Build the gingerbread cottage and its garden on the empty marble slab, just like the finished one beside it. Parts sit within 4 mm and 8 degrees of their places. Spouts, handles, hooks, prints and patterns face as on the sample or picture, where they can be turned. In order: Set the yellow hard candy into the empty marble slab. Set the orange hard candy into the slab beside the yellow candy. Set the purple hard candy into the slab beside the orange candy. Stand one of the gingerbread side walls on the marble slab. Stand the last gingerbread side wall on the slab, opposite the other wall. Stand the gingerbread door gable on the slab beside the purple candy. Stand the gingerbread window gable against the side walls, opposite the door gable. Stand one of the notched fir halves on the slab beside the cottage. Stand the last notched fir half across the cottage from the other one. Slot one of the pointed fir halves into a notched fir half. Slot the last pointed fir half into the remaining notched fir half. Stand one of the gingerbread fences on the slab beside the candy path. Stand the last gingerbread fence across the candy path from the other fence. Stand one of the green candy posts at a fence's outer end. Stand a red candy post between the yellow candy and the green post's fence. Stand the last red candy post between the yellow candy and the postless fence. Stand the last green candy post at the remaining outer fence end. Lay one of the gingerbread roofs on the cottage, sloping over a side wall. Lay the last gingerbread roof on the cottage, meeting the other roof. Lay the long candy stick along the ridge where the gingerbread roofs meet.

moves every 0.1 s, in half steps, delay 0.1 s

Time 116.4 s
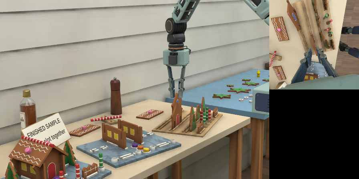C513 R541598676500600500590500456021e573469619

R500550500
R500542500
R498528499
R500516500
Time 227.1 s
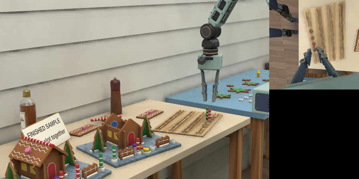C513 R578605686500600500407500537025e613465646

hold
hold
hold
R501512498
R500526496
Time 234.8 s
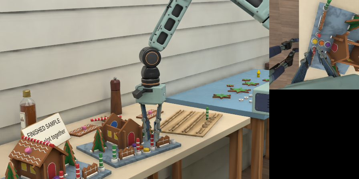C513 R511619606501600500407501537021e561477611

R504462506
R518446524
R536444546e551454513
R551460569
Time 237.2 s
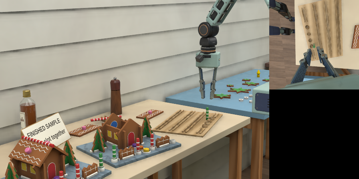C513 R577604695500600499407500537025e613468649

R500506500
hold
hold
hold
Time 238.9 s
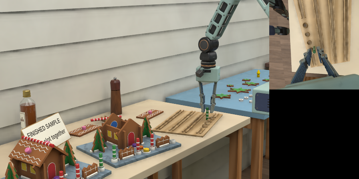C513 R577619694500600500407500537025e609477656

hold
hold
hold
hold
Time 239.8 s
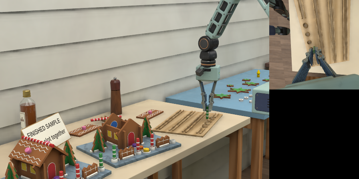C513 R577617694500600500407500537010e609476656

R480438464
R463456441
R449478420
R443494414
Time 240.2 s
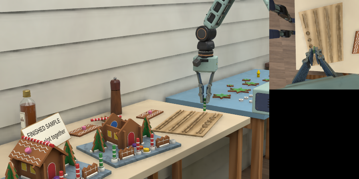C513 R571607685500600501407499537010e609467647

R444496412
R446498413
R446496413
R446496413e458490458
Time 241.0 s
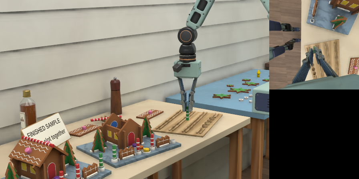C513 R547605646500600501407500537010e592461629

R446496413
R446502413
R449510420
R465526441
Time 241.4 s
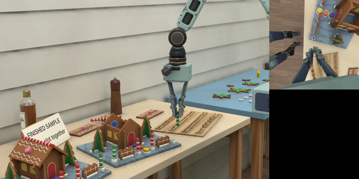C513 R535605628500600501407500537010e584461620

R481538467498500499500
R492534488
R497522497
R501510498
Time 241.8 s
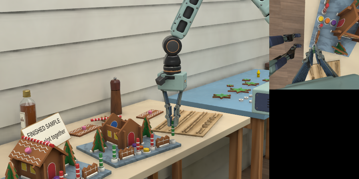C513 R531612621501600500407501537010e576466617

R500502500
hold
hold
R500500500
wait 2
R499508502
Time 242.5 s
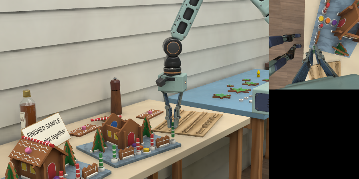C513 R531612621500600500407500537010e575466618

R499516504
R499518504
R499514502
R500512500
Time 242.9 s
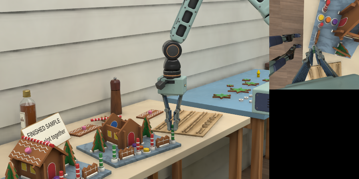C513 R531615622501600500407501537010e573468618

R500512500
R500514500
R500516500
R498518499
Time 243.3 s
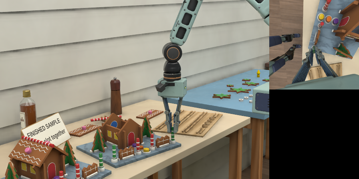C513 R531618622500600500407500537010e571470618

R498514499
R498512499
hold
R500508500
R500504500
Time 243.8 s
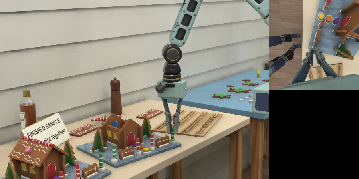C513 R531618622501600500407500537010e570470619

hold
hold
R500500500
hold
hold
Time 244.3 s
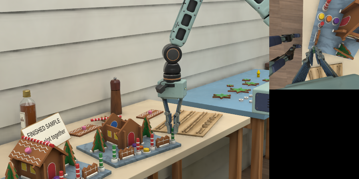C513 R531618622501600500407500537010e571470619

hold
R500500500500500500511
hold
hold
hold
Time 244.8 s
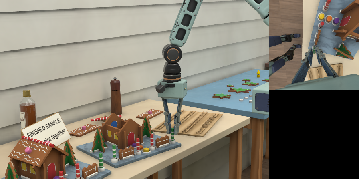C513 R531618622500600500407500537021e571470619

hold
hold
R500488500
R498472499
R501452498
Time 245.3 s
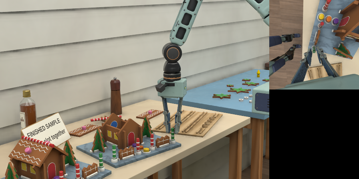C513 R531616622500600500407500537021e571470619

R501440498
R500440500
R502452501
R500470500
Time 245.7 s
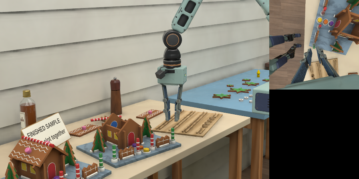C513 R531604622500600500407500537021e580463617

R500486500
R498494499
hold
R500500500
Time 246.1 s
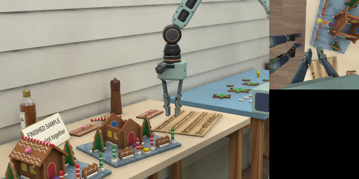C513 R531601621500600500407500537021e583460616

hold
B501500500
B509502500
B523504500
B538507499
B548509499
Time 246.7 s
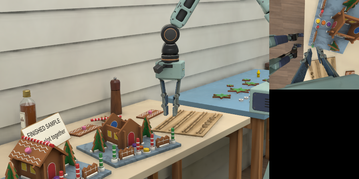C513 R528601623500600500407500537021e579460618

B553510499
B550510500
B541508500
B526505500
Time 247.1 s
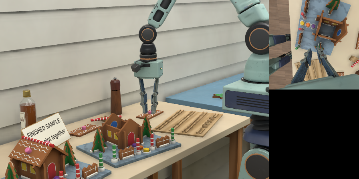C513 R508601634500600500407500537021e559460629

B511502499
hold
hold
hold
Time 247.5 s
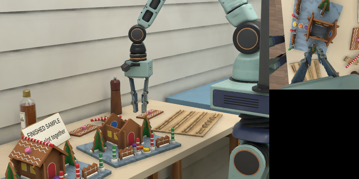C513 R502601638501600500407501537021e553461632

hold
hold
hold
R500482500500500500510
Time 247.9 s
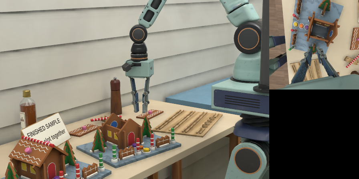C513 R502601638500600500407500537021e553461632

R494466504
R469470520500504500500
R438488538500506500500
R418508550500508500500
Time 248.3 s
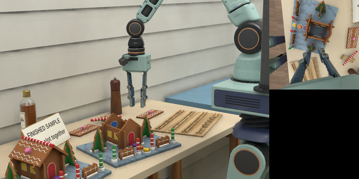C513 R497596640500600500408500539031e555459632

R413518552500508500500
R413522554500508500500
R410522555502508501500
R411522553501508503500
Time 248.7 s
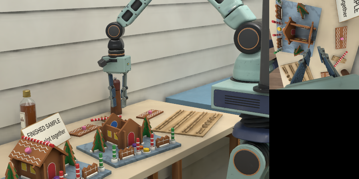C513 R478600652501600500410501544031e544470639

R411522553501510503500
R412522556501510503500
R410524555501508503500
R413528554501508503500
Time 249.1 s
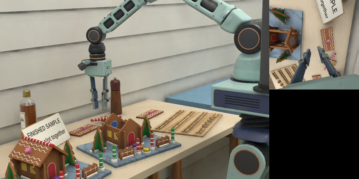C513 R459604664501600500414501550031e532486644

R418532550501508503500
R441542537501506503500
R464548520
R484538509
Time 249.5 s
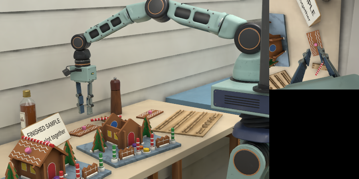C513 R444612673501600499416501554031e522509646

R492524503
R497510503502502501500
R499506502
R500502500
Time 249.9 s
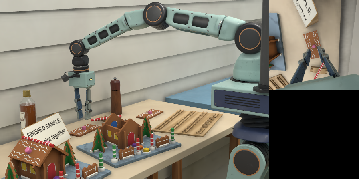C513 R443617674501600500416500555031e520516646

hold
hold
hold
R499516497500498500500
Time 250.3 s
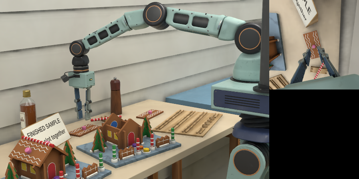C513 R443617674501600500416500555031e520516646

R500532496
R500544496
R499544497
R498534499
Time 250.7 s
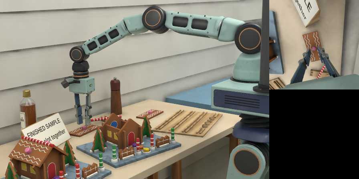C513 R443624673501600500416501554031e519520646

R498518499
R500506500
R500502500
hold
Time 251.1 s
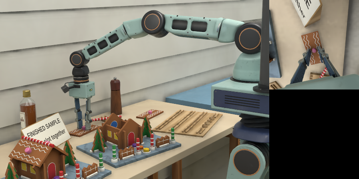C513 R442628673501600500416500554031e518524646

hold
R500500500499500502481
hold
hold
hold
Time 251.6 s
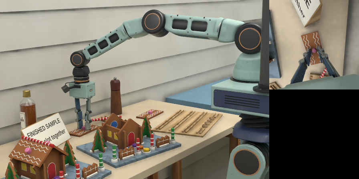C513 R442628673500600500416500554025e518523646

hold
hold
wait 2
R500480500
R501460498
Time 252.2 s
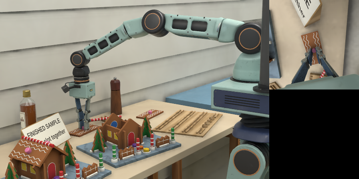C513 R442628673500600500416500554016e518523646

R501440496503508497500
R504432495505516493500
R506428490507526492500
R510432487507532492500
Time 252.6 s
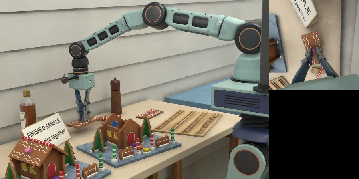C513 R443616673502600502419500559016e519515644

R511436483510534491500
R512442479510534491500
R515444473512536492500
R520448469512534492500
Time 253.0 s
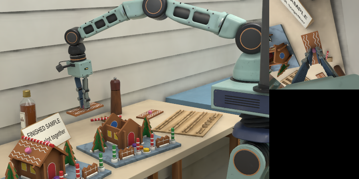C513 R445602669509599508437499577016e519506638

R521450463512534492500
R521454461513534494500
R525458458513534494500
R529462453513534494500
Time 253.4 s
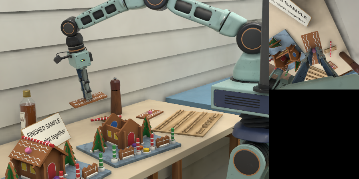C513 R449591662516598514459494591016e519498630

R530466450515534495500
R532468444517534494500
R534470440517532496500
R534474440517532496500
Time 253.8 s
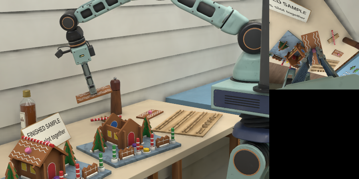C513 R456583651524595520483484597016e521489620

R536478441517532496500
R532484444518532498500
R531490448518534498500
R530496451518534498500
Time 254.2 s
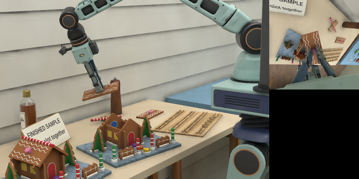C513 R463579638530592526506471596016e523483610

R525504456520532499500
R524510460522530500500
R521518463522530500500
R519524469522530500500
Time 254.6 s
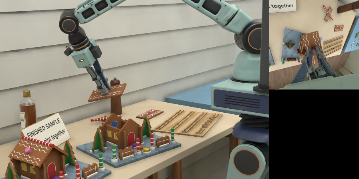C513 R469579628538587531529457586016e523484601

R516532474523530500500
R513538477523530502500
R512546481523528502500
R510552485523526502500
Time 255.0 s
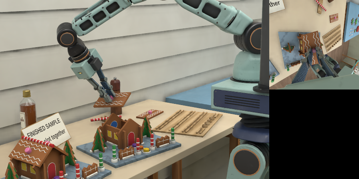C513 R473586622545582536547444568016e520490594

R506556490522524504500
R502554494518520505500
R503540499510510502500
R502524501
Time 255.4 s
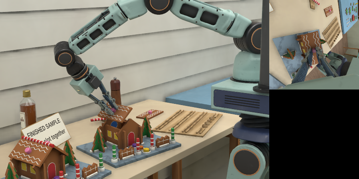C513 R474597619550577540559436549016e516501589

R501512498
hold
hold
R500500500
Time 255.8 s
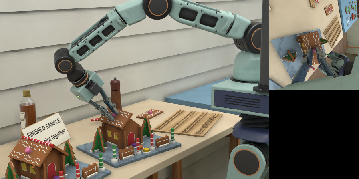C513 R474601619550576541560435548016e515503588

hold
R500500500500502500500
hold
hold
R497508501
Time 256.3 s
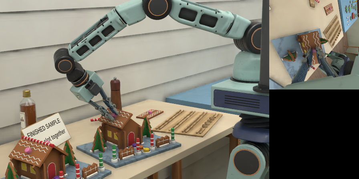C513 R474601619550576540560435547016e515503589

R497516503502500501500
R497518501
R500516500
R500514500
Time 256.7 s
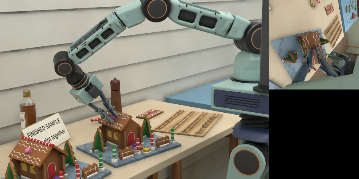C513 R474604620550576541560435547016e514505589

R500512500
hold
hold
R500502500500500500511
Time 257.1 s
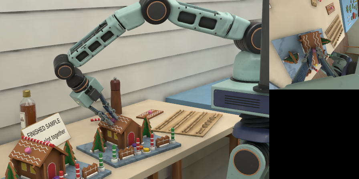C513 R474606619550576541560435547016e513507588

hold
R502502501
hold
hold
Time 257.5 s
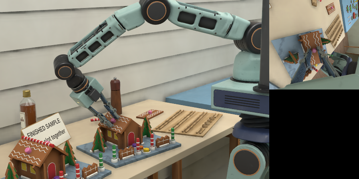C513 R474606619550576541560435547027e513507588

hold
R490486492500500500505
R480468486
R472448485
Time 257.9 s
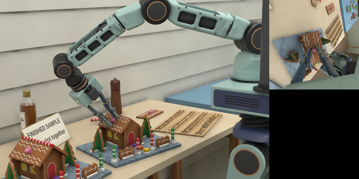C513 R472604618550576541560435547031e514507588

R469436492499502502500
R482444514501510509500
R497462540504518519500
R519482567504524523500
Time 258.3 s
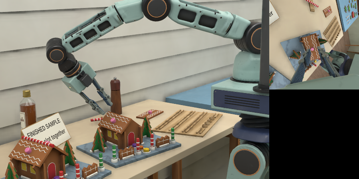C513 R468592619548578539566438543032e514504590

R531496585503526525500
R539506594501526524500
R542508598501524524500
R543508598502526522500
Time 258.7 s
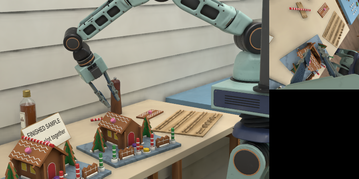C513 R475592638540586532583451528032e520489597

R543508598500526522500
R543510598498526521500
R545510601498528521500
R545508601498528521500
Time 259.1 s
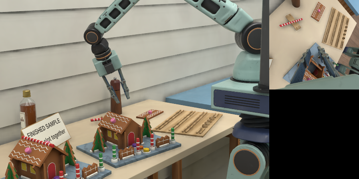C513 R484594660531592524593466510032e526480608

R543508598498528521500
R543508598497528518500
R543510598497528518500
R543510600497528520500
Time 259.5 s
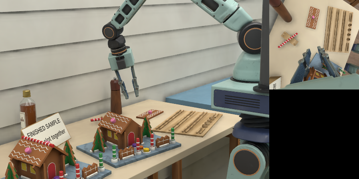C513 R494596681522596517597480489032e531476621

R543508598495530519500
R545508601494530517500
R543510598494530517500
R543512598492530516500
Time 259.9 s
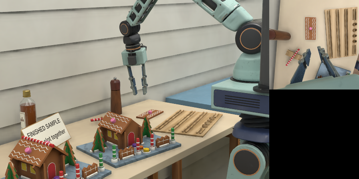C513 R504598703511599509594492468032e536476637

R540518595492530516500
R536534585492526514500
R530552567494522510500
R520564542498514506500
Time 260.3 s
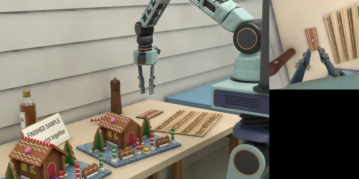C513 R513604722502600501586499449032e543483655

R510564523
R503546510
R500526504
R500512500
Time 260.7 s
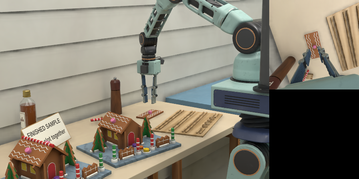C513 R515615727500600500584500446032e543492663

R499506497499500502500
hold
R500500500500500500500
hold
